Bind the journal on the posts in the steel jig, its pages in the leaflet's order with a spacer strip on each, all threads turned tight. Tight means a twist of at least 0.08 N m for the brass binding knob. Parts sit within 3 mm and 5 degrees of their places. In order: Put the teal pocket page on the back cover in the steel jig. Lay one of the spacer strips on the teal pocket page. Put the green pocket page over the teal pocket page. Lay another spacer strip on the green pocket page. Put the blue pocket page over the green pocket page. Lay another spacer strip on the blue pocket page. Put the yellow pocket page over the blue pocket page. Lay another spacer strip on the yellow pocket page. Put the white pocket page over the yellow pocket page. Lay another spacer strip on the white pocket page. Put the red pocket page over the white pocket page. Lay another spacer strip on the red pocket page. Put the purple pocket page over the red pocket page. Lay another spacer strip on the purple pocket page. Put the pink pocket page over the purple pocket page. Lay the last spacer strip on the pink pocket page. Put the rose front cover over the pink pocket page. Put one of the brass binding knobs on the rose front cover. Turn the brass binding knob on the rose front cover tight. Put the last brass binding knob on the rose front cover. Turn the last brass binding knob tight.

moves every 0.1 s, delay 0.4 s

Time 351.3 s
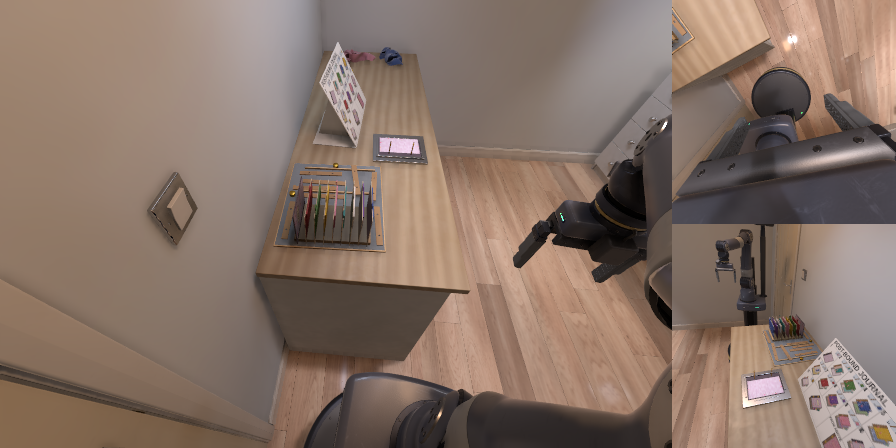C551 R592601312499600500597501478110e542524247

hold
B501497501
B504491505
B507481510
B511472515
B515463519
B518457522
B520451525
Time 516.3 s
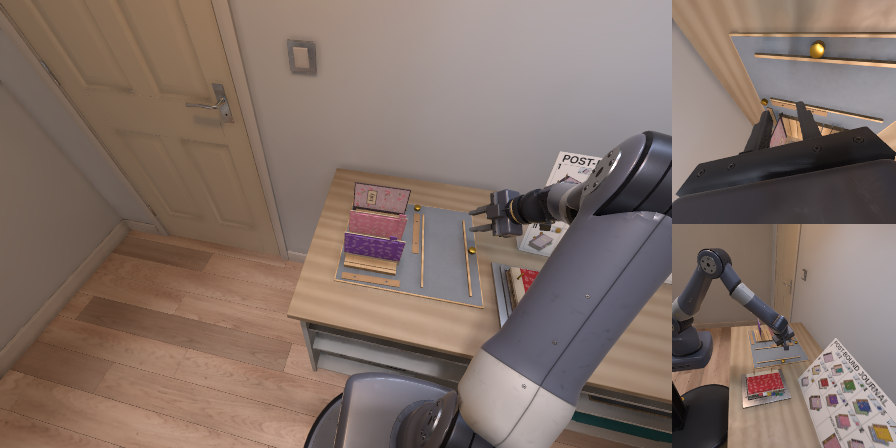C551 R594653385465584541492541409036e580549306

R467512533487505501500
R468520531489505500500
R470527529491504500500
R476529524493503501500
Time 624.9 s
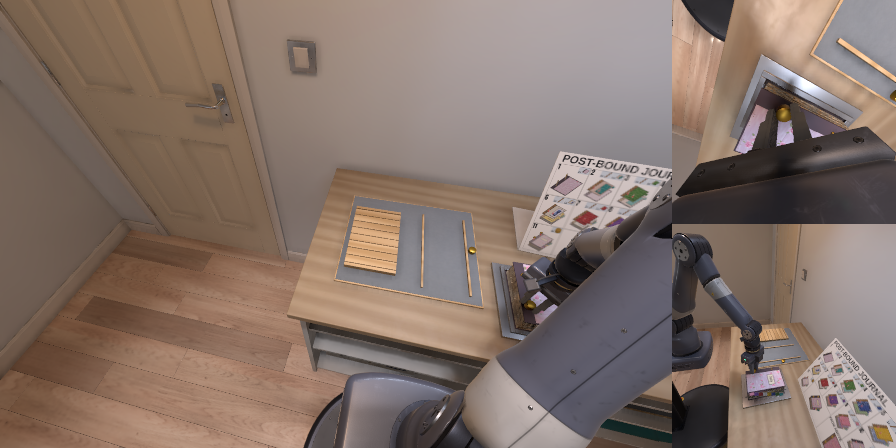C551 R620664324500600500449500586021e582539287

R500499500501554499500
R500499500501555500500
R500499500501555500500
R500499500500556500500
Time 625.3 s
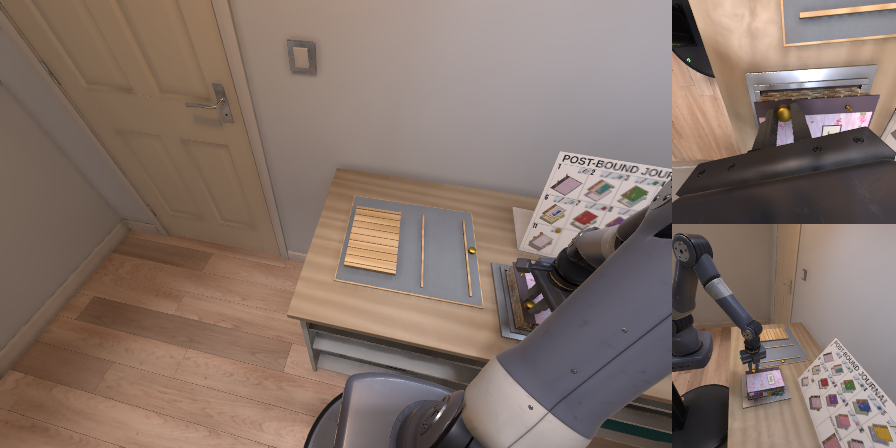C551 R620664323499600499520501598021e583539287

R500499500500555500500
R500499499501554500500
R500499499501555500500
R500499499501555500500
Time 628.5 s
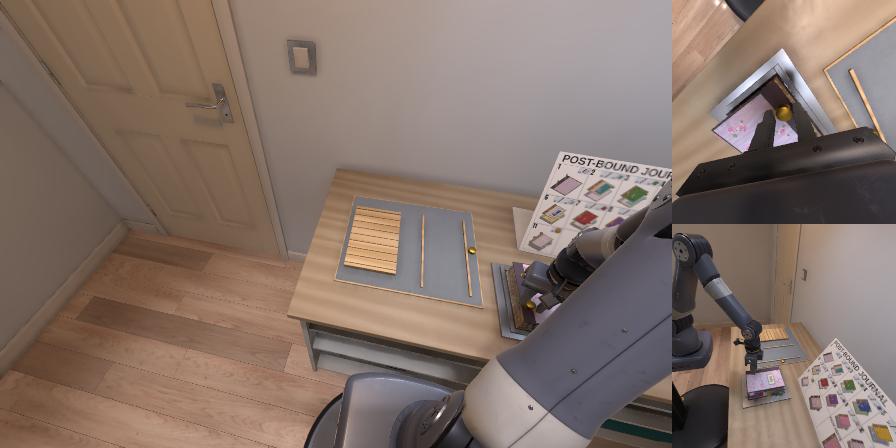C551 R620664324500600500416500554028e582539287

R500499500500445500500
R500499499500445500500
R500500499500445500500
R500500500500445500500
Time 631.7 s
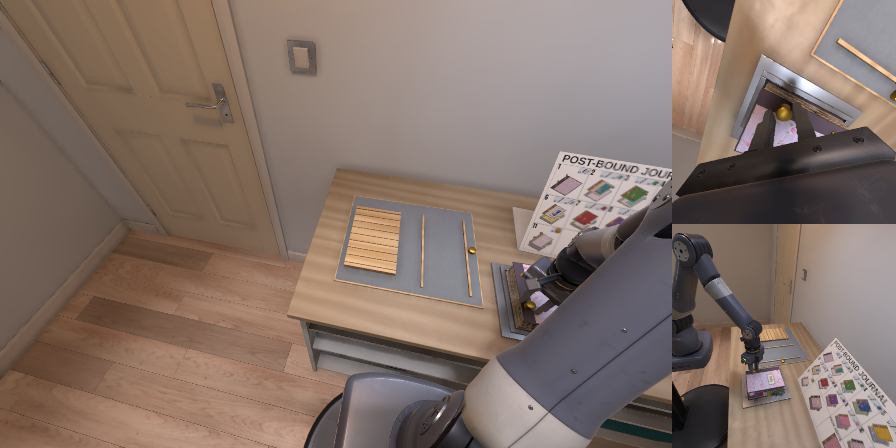C551 R620664324500600499447500585028e583539287

R500499500501523500500
R500499500501544500500
R500499500500553500500
R500499499500555500500
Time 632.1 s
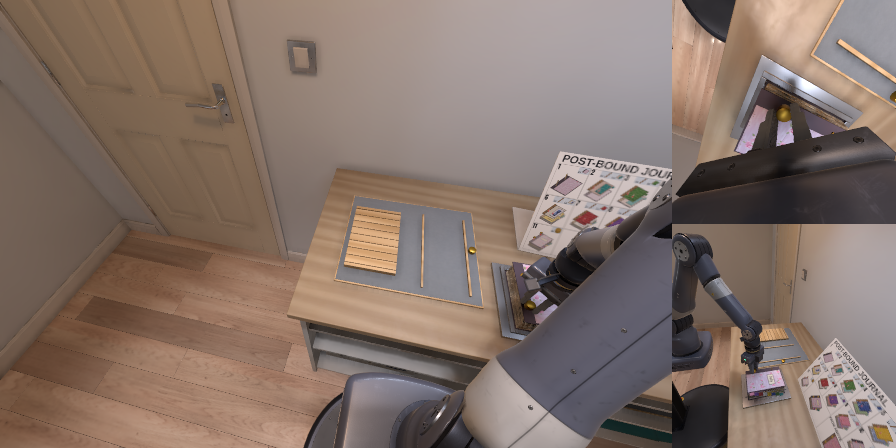C551 R620664323500600499447500585021e583539287

R500499499500555500500
R500499499500556500500
R500499500501554500500
R500499500501555500500
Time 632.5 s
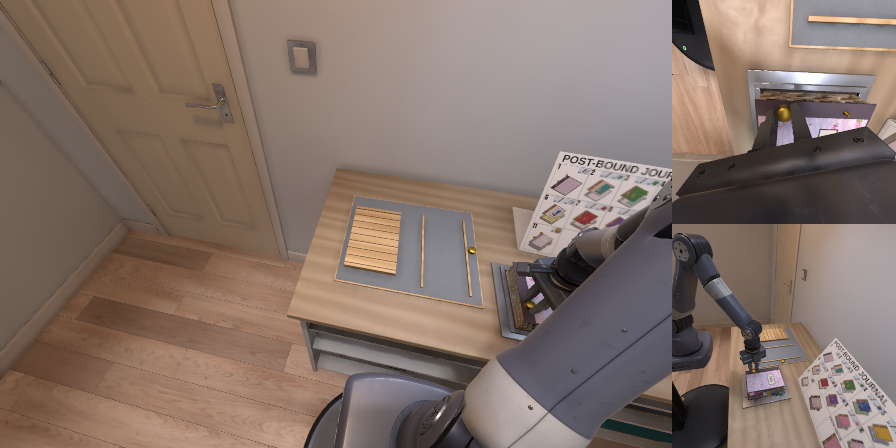C551 R620664324500600499509501600021e583539287

R500499500500555500500
R500499499500555500500
R500499499501555500500
R500499499500555500500
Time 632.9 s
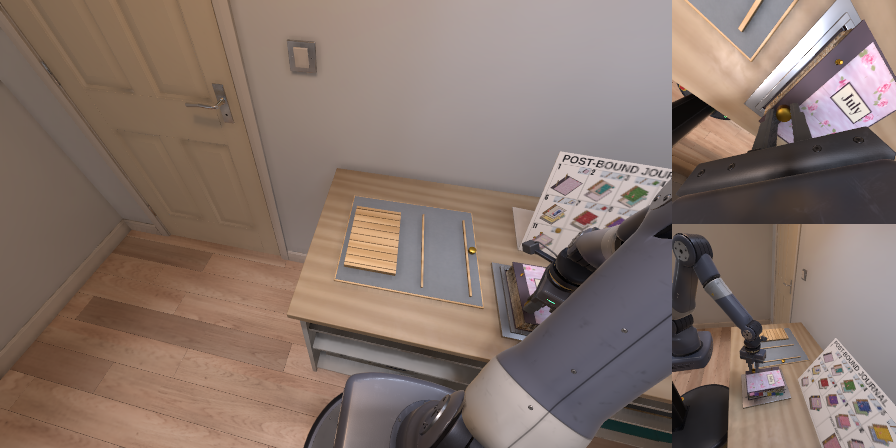C551 R620664324499600500580501560021e583539287

R500499500500554500500
R500499500500554500500
R500499500501554500500
R500499499501555500500
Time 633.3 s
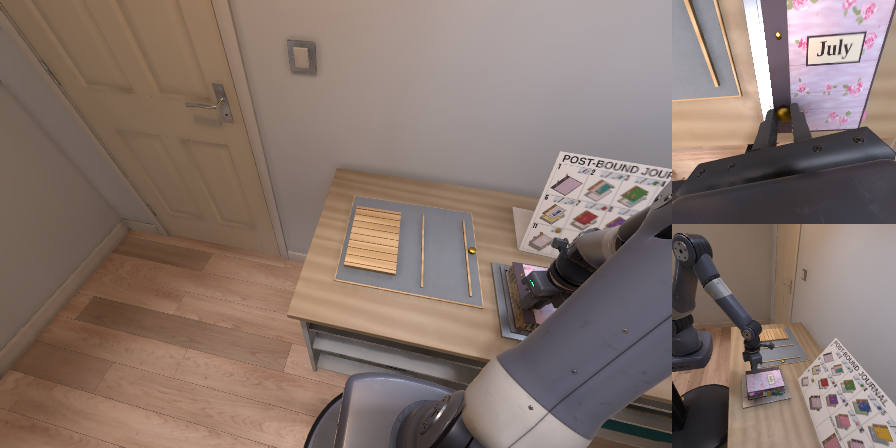C551 R620664324499600500600501490021e583539287

R500499499500556500500
R499499499500554500500
R499499500501555500500
R500499500501554500500
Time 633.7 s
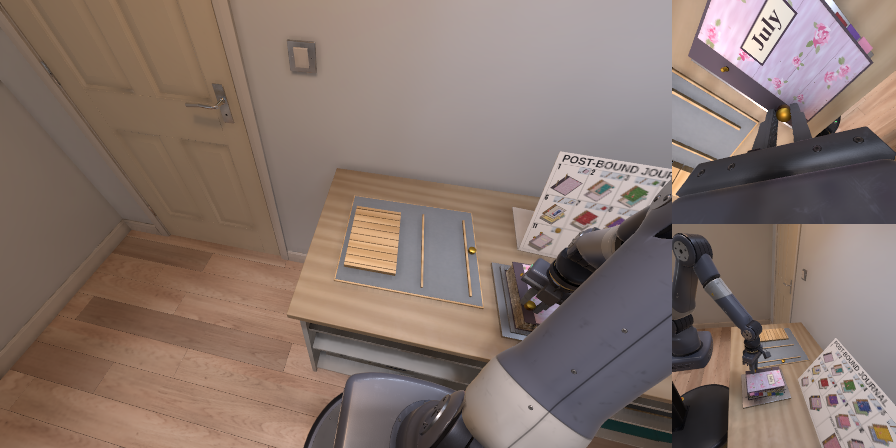C551 R620664324500600500551500414021e583539287

R500499500501554500500
R500499500501555500500
R500499499500554500500
R500499499500556500500
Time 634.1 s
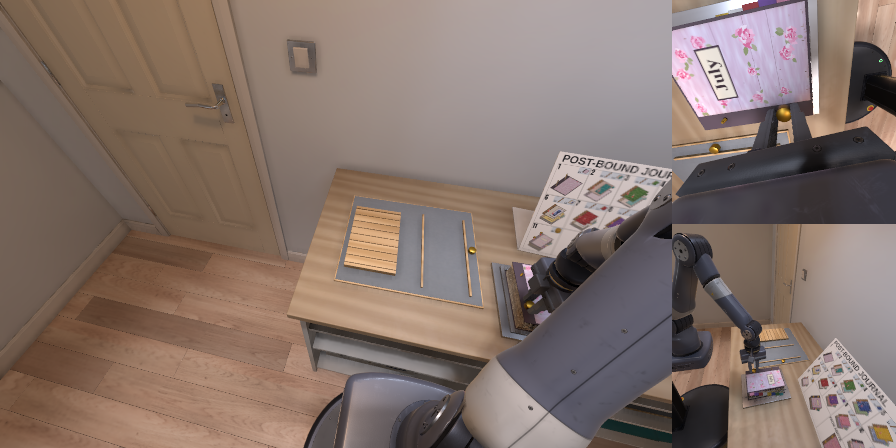C551 R620664324500600500471500404021e583539287

R500499500501555499500
R500499500501554499500
R500499500500555500500
R500499499500551500500
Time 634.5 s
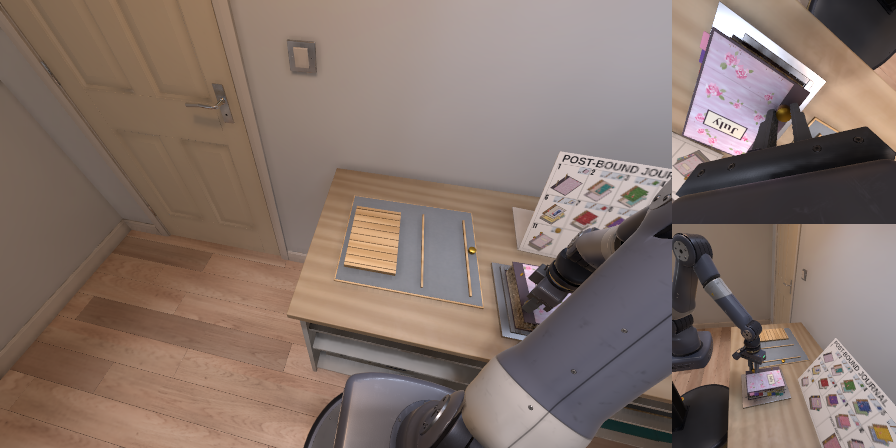C551 R620664324500600500415500448021e583539287

R500499499500532500500
R500499499500511500500
hold
hold
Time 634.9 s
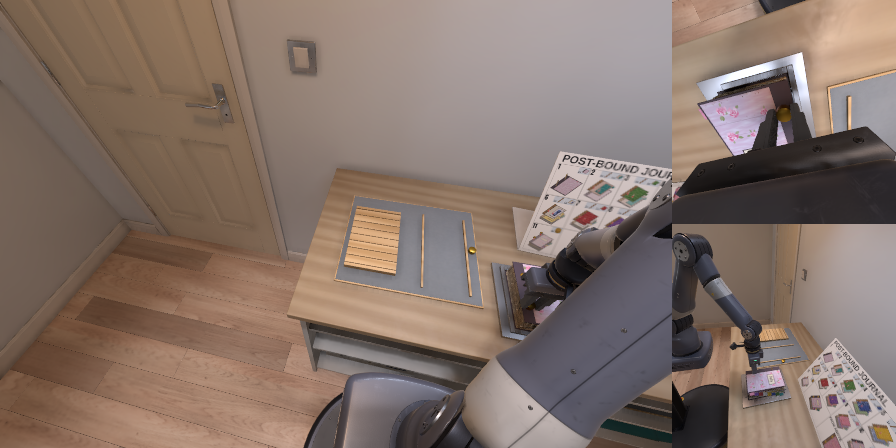C551 R620664324500600499408500538021e583539288

R500499500500500500510
R500499500500500500507
hold
hold
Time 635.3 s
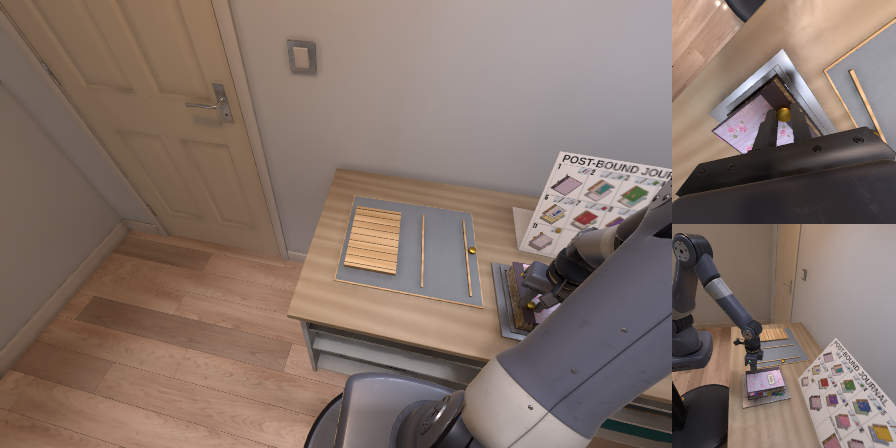C551 R620664323500600499416500555021e583539287

R500499499500496500500
R500499499500477500500
R499500499500457500500
R499500500500448500500
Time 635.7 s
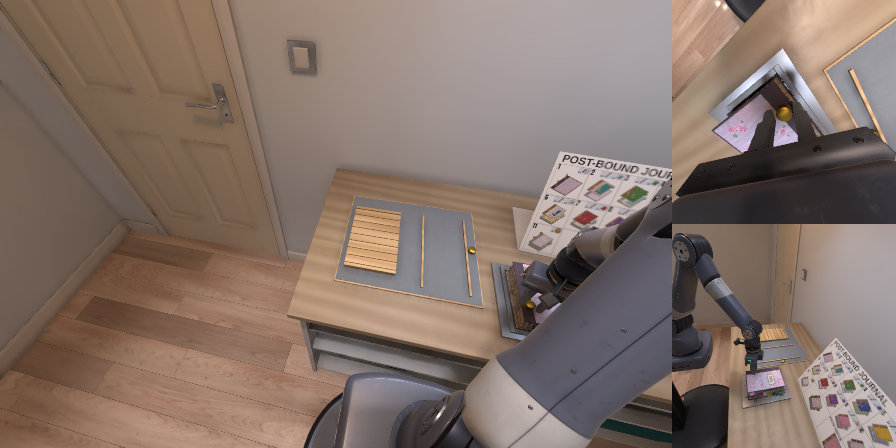C551 R620664324500600499416500555028e583539288

R500500500500447500500
R500499499500447500500
R500499499500446500500
R500500500500445500500
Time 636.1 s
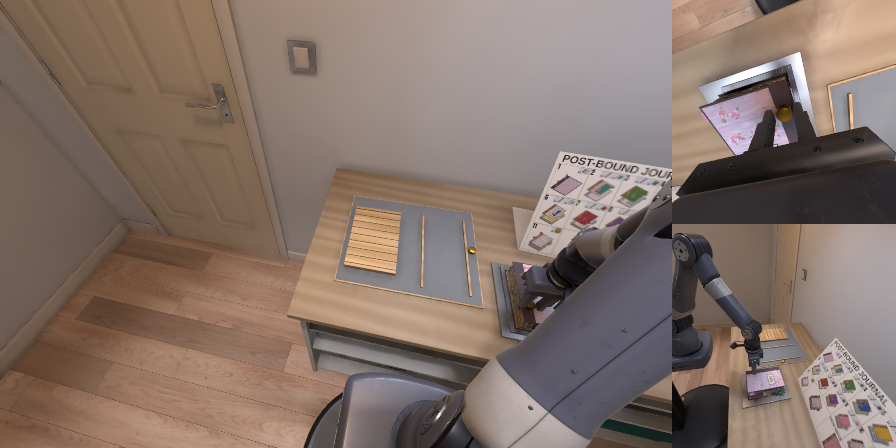C551 R620664324500600500400500503028e582539287

R500500500500447500500
R499500499500447500500
R499499499499446500500
R500499500499446500500
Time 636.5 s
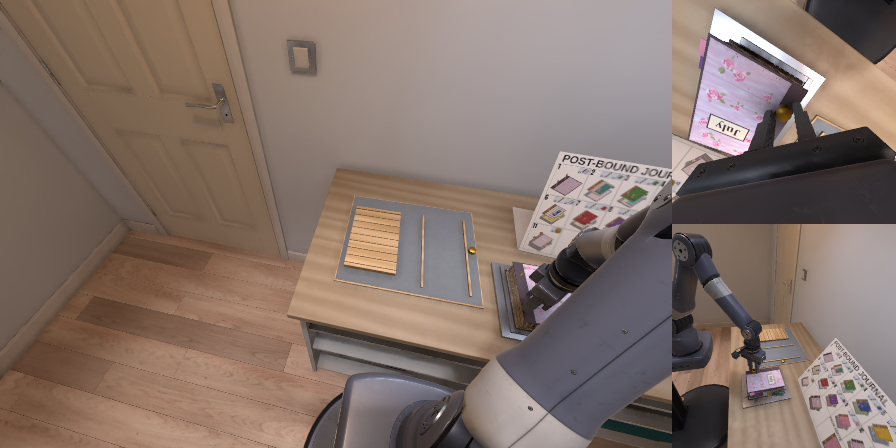C551 R620664324500600500423500436028e582538287

R500500500500445500500
R500500499500445500500
R500500499500447500500
R500499500500447500500
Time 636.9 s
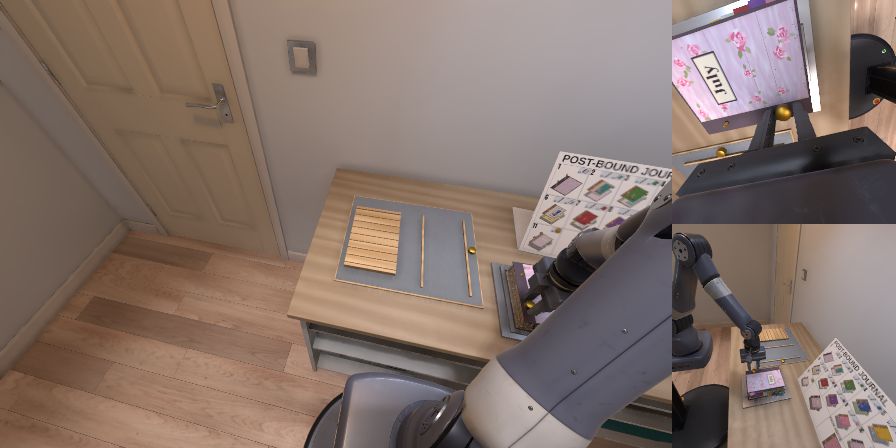C551 R620664324500600500493500400028e582539287

R500499500500446500500
R499499499499446500500
R500500499499446499500
R500500500500446500500
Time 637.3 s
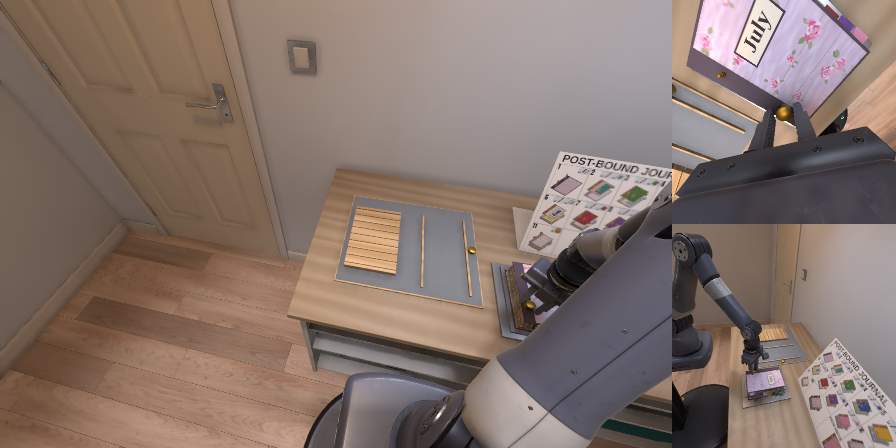C551 R620664324500600501575501434028e583539287

R500500500500445500500
R500500499500446500500
R499499499500446500500
R500499500500447500500
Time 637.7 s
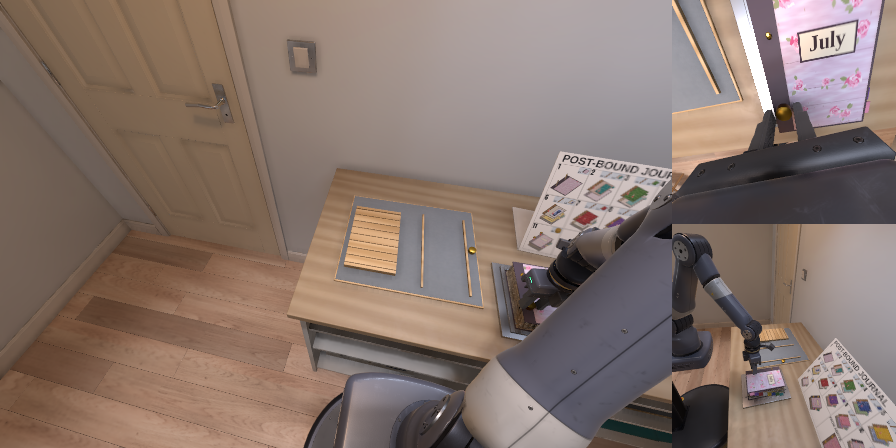C551 R620664324499600500599501510028e583539287

R500500500500449499500
R500500499500469499500
R499499499500489500500
hold
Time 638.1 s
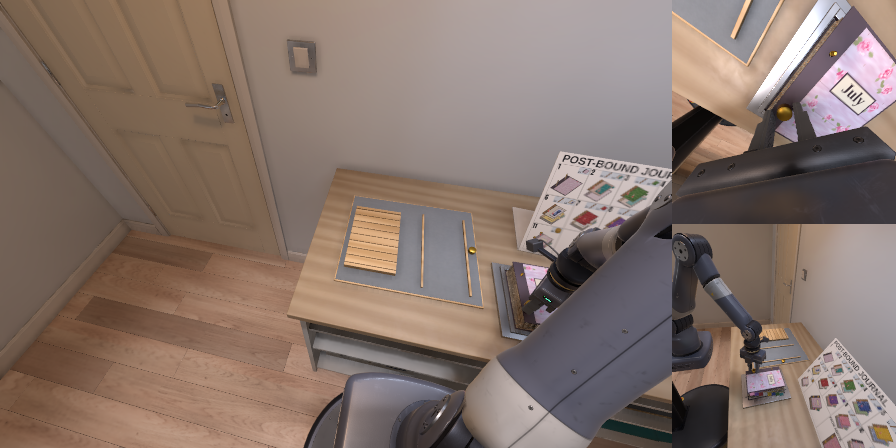C551 R620664323499600500568501574028e583539287

R500500500500500500472
hold
hold
hold
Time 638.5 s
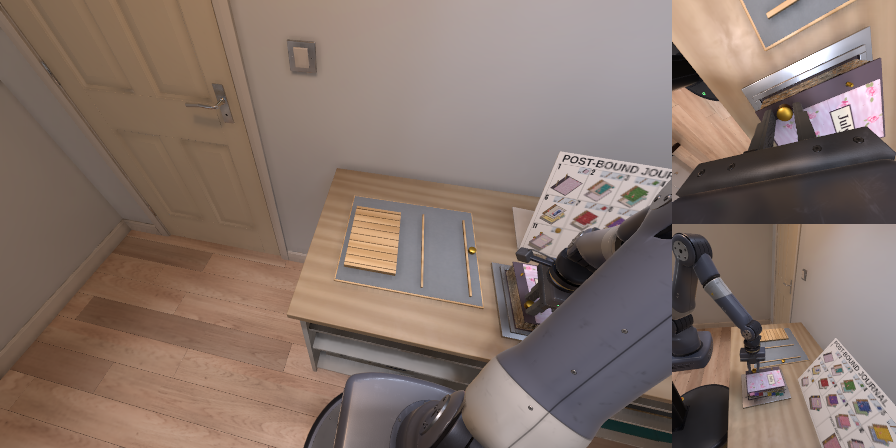C551 R620664323500600500536500593028e583539287

R500499499500504500500
R500499499500523500500
R500499499500542500500
R500499499500549500500
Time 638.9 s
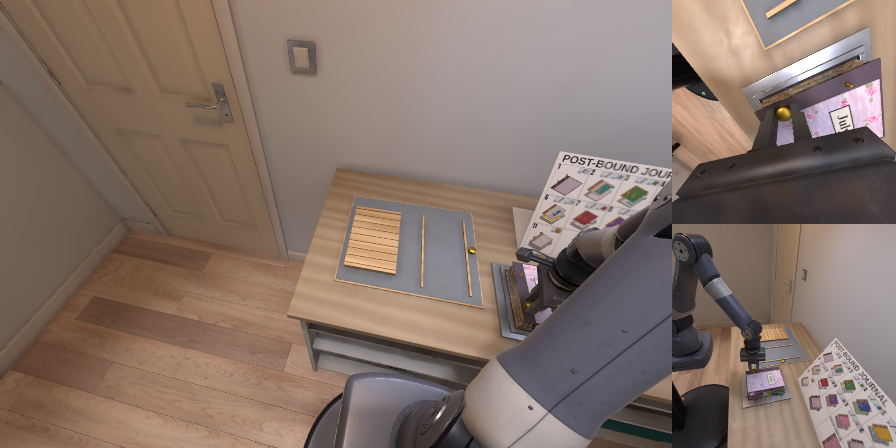C551 R620664324500600500535500594021e583539287

R500499500500552500500
R500499500500551500500
R500499500501552500500
R500499500501552500500
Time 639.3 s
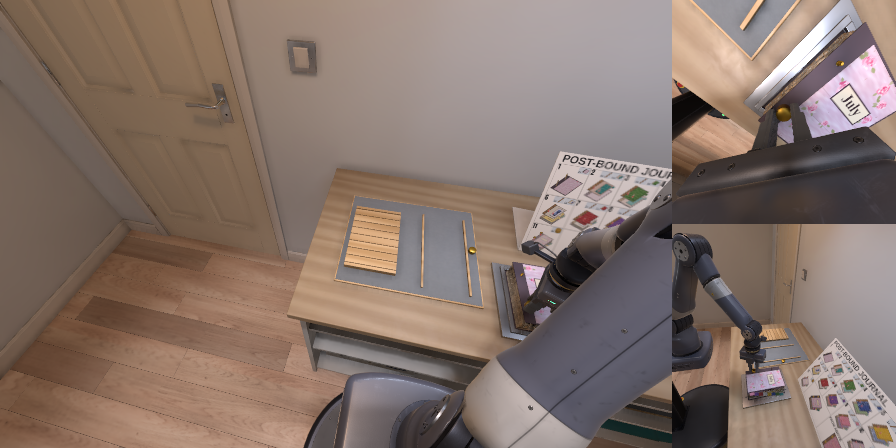C551 R620664323500600500578500563021e583539287

R500499499501552500500
R500499499500552500500
R500499499500552500500
R500499500501551500500
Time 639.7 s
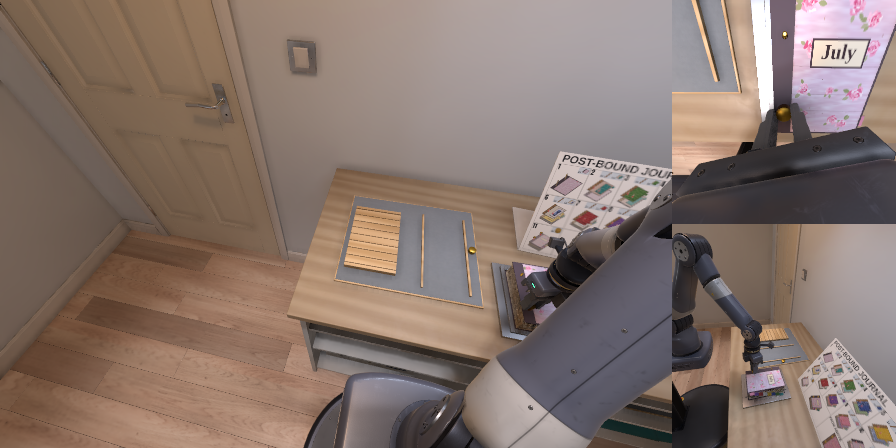C551 R620664324500600500599500489021e583539287

R500499500501549500500
R500499499500532500500
hold
hold
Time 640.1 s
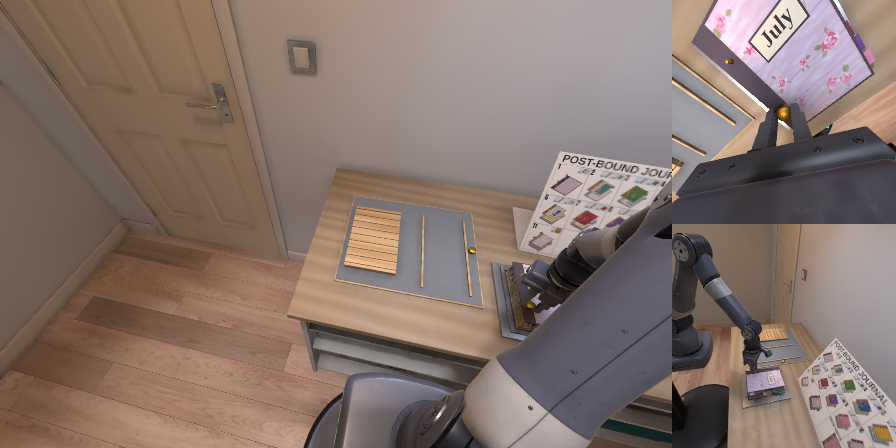C551 R620664324500600500563500422021e583539287

hold
R499500499500513500500
R500500499500523500500
R500500500500517500500
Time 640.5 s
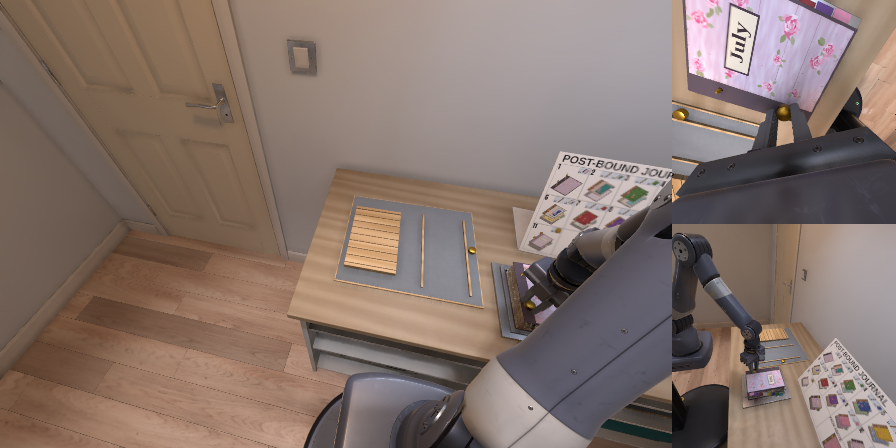C551 R620664324500600500539500408021e583539287

hold
hold
hold
hold
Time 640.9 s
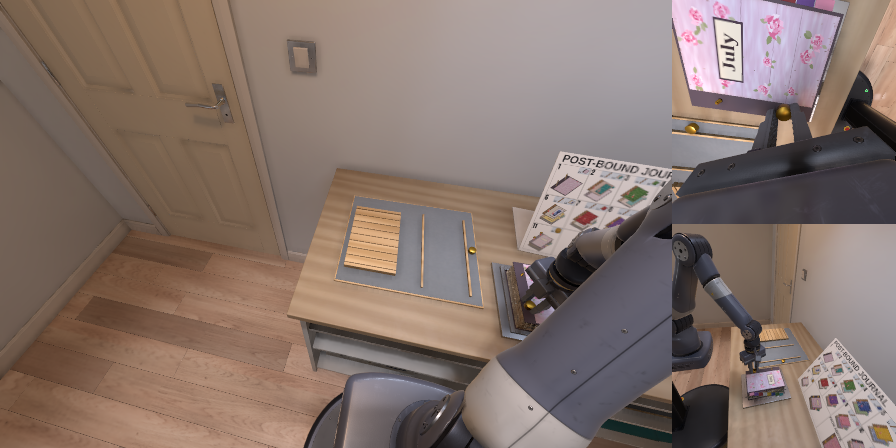C551 R620664324500600500518500402021e583539287

hold
R500500499500500500510
hold
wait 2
R499499500
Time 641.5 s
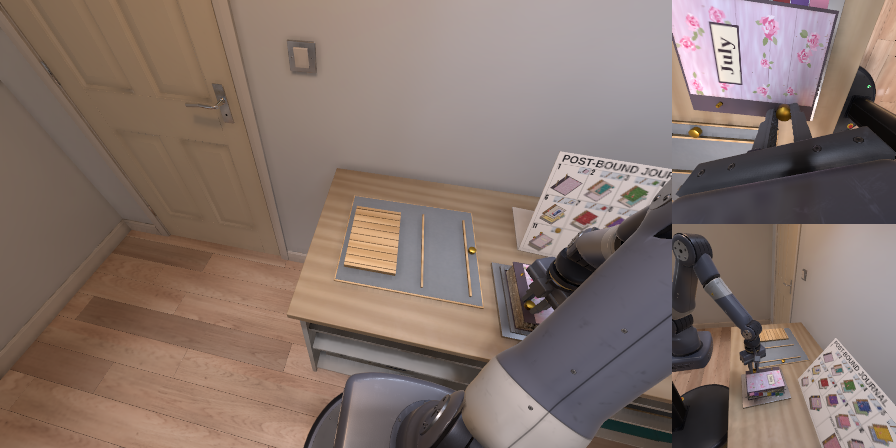C551 R620664324500600500518500402026e583539287

hold
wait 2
R500500499501500500469
hold
hold
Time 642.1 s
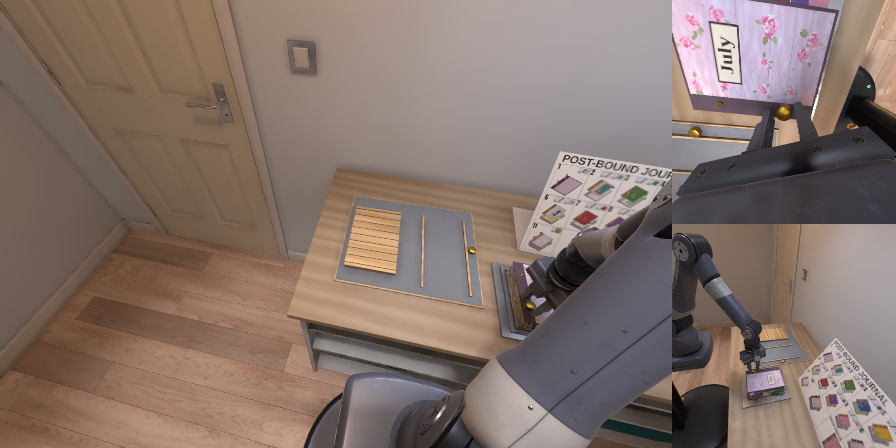C551 R620664324500600500518500402031e582539287

R500499500
hold
hold
R500499500500509500500
R500499500500525500500
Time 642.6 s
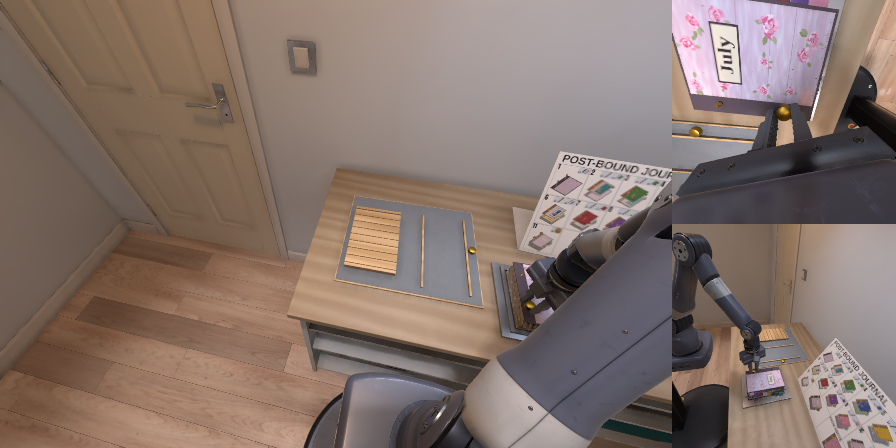C551 R620664324500600501518501402021e582538287

R500499499500536500500
R500499499500539500500
R500500499500539500500
R500500499500540500500
R499500500500531500500
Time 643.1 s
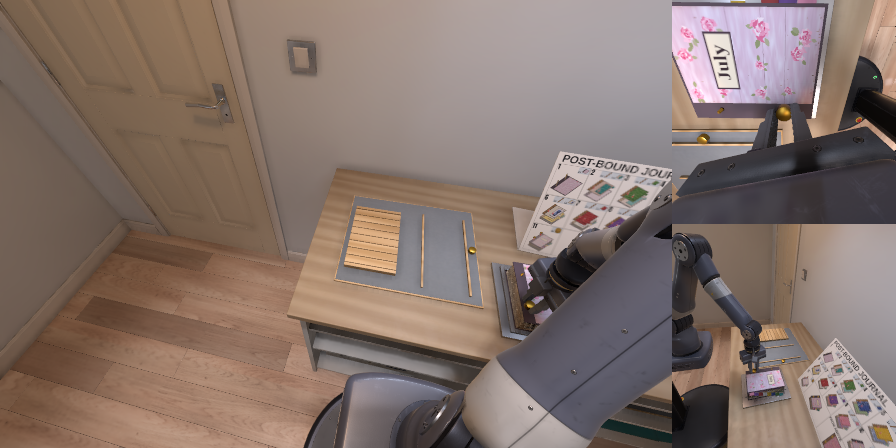C551 R620664324500600500501500400021e582539287

R499500500500515500500
hold
hold
hold
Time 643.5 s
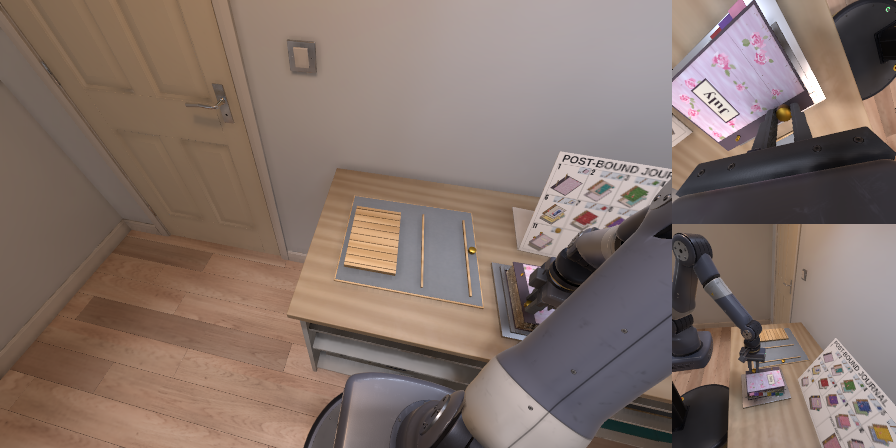C551 R620664324500600500440500420022e582539287

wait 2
R500500499501511500500
R500500499501520500500
R500499499500515500500
hold
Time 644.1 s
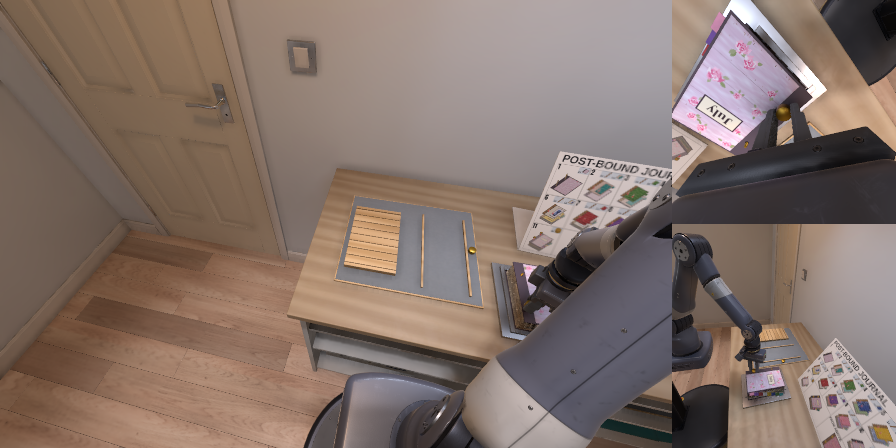C551 R620664324500600500434500425021e582539287

hold
hold
hold
hold
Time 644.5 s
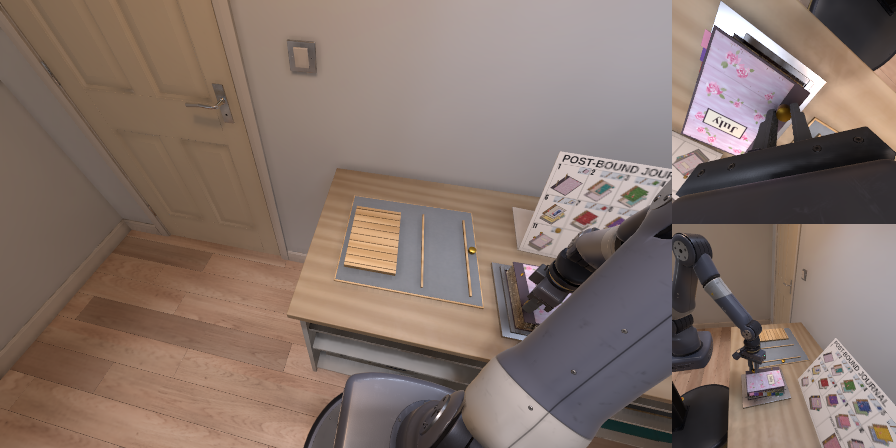C551 R620664323500600500421500439021e582539287

R500499500500501500510
hold
hold
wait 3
R498480505500497500500
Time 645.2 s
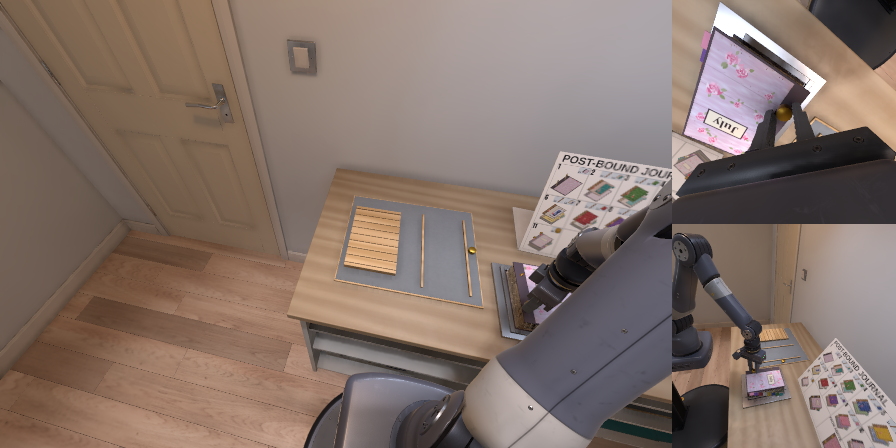C551 R620664324500600500420500440031e582539287

R496464514500493500500
R492474527500488500500
R489496538500483500500
R487506544500481500500
R487508544500481500500
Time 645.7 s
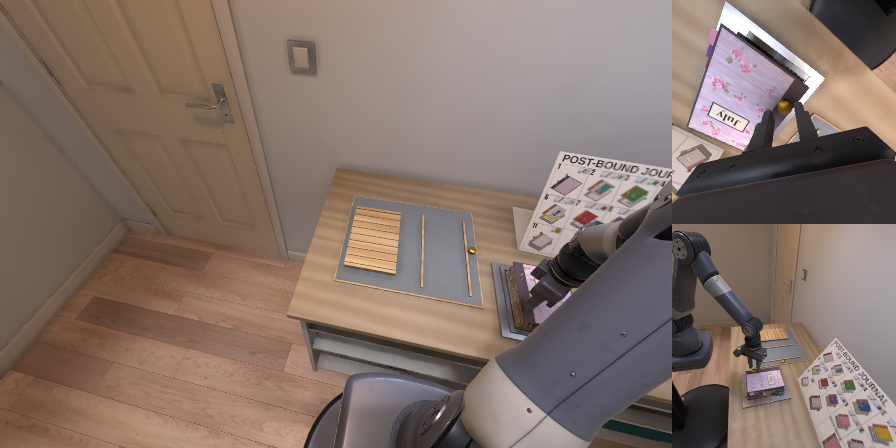C551 R619656327500600500423500436031e578536285

R488508544500481500500
R488508542500482500500
R488512543501481500500
R488517542501482500500
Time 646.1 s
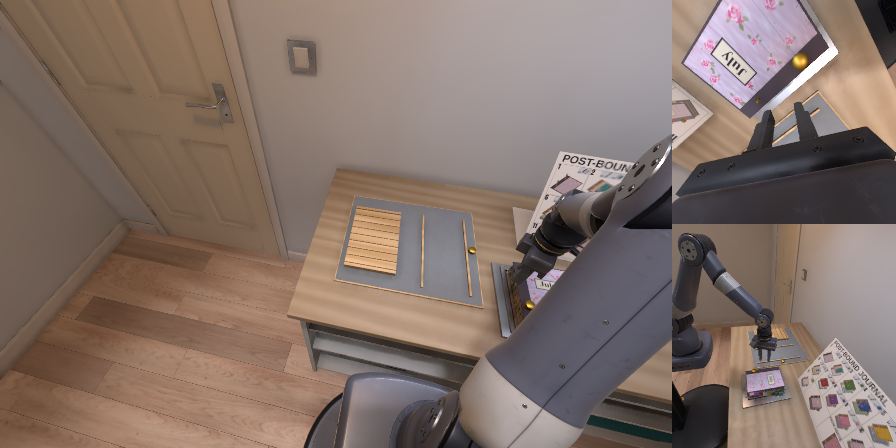C551 R614657345501600500444500417031e577540295

R490524535500486500500
R492529527500490500500
R495526516501494500500
R497518509
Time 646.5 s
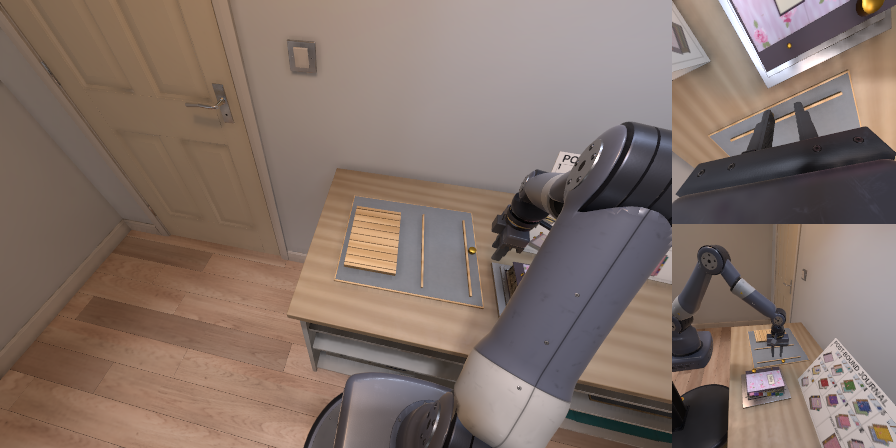C551 R609661361501600500466500406031e577546304

R499508503501499500500
hold
hold
hold
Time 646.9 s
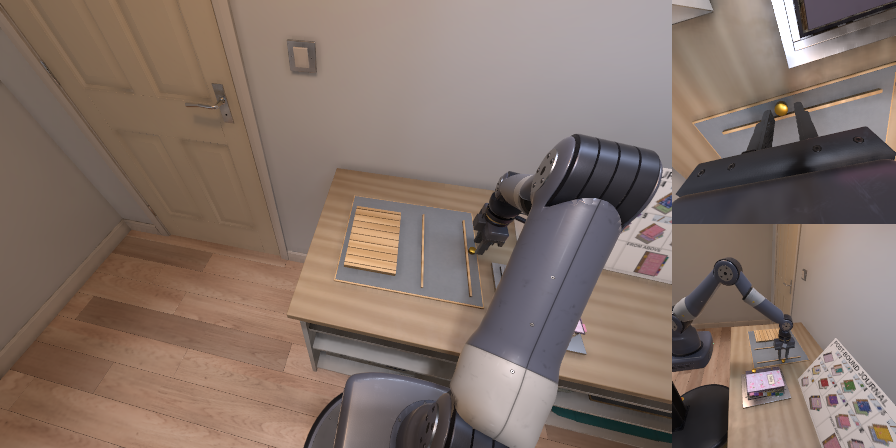C551 R606673372501600500479500402031e578557316

hold
hold
hold
hold
hold
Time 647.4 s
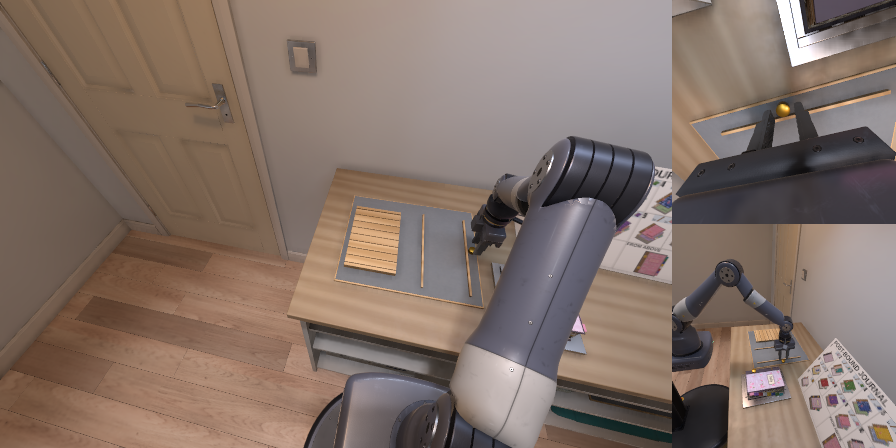C551 R606674372501600500479500402031e578558316

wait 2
R499506500500500501500
R498512501
R499512501
R499508500
R499504500
R500502499
R500501499
hold
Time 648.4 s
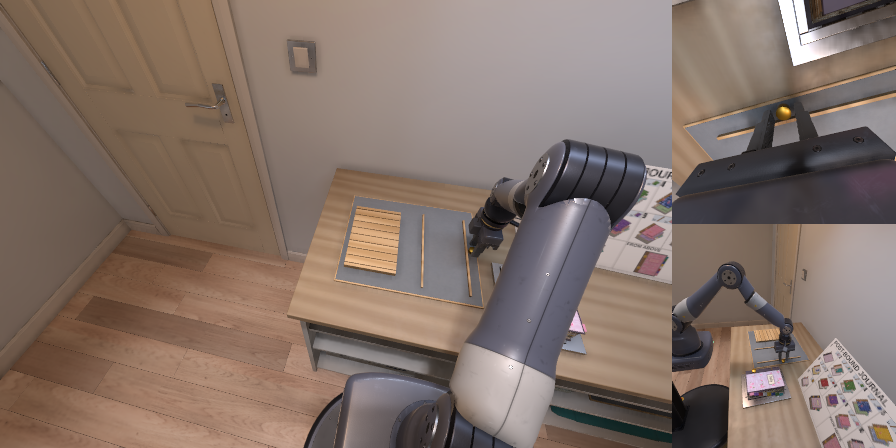C551 R606678373500600500479500402031e579561318

R500500499500500500469
R500499499
hold
hold
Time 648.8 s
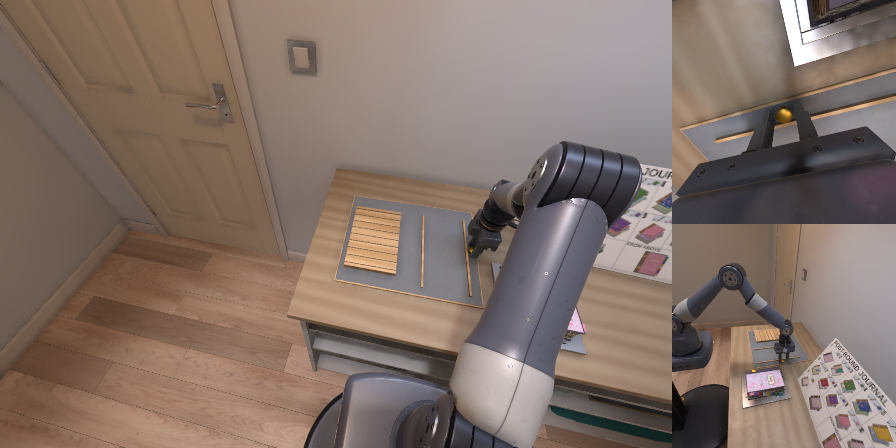C551 R606679373500600500479500402031e579561319

hold
hold
R500487499
R500475498
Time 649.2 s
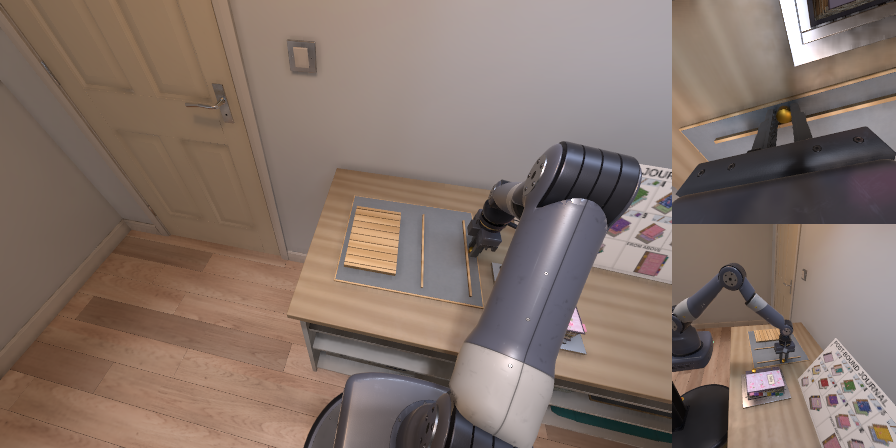C551 R606679373500600500479500402021e579561319

R504468493500495500500
R509467488500490500500
R513475483500487500500
R515485481500484500500
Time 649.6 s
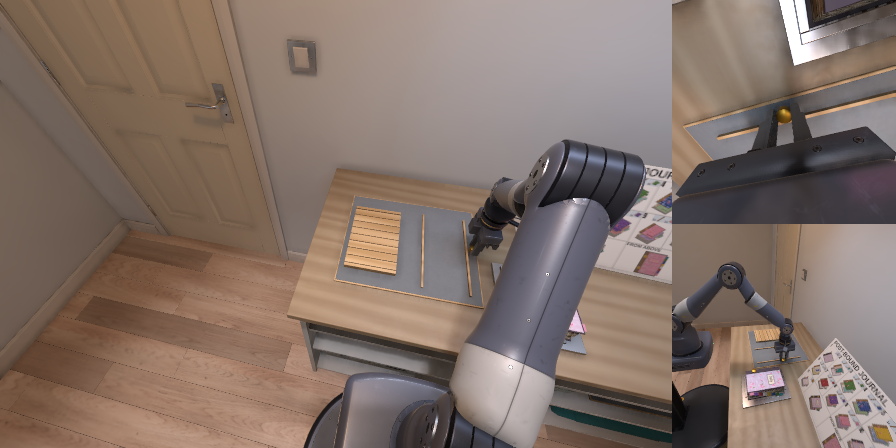C551 R606674373500600500479500402021e578558316

R516490480499483500500
R516489480499483500500
R516489479500483500500
R516490479500483499500
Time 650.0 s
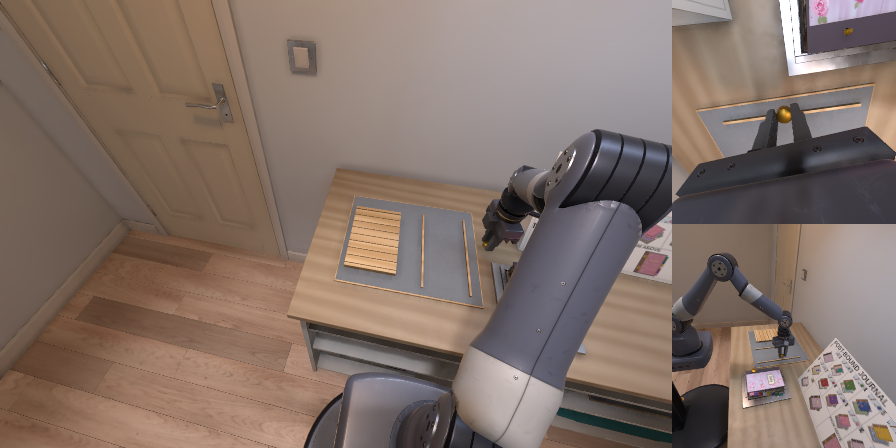C551 R611664367500600501498501400021e579551309

R516491479500483499500
R516491480500484500500
R517495479500486500500
R516499480500487500500
